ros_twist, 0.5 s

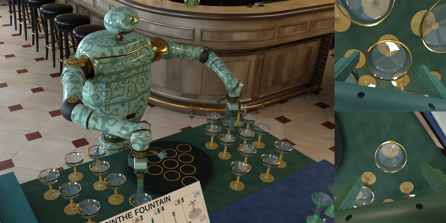R 587 -293 211, -1 0 -100, 77 -63 0, 110. L 424 472 130, -2 1 -100, -76 65 2, 110. Base. Camera 1487 -1024 1136, -64 61 -47, 68 73 3

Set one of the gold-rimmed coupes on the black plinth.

right_twist: {linear: {x: 0.000, y: 0.000, z: 0.000}, angular: {x: 0.00, y: 0.00, z: 0.00}}
right_gripper: {position: 0.110}
left_twist: {linear: {x: 0.002, y: -0.001, z: -0.043}, angular: {x: 0.00, y: 0.00, z: 0.00}}
left_gripper: {position: 0.110}
cmd_vel: {linear: {x: 0.000, y: 0.000}, angular: {z: 0.000}}
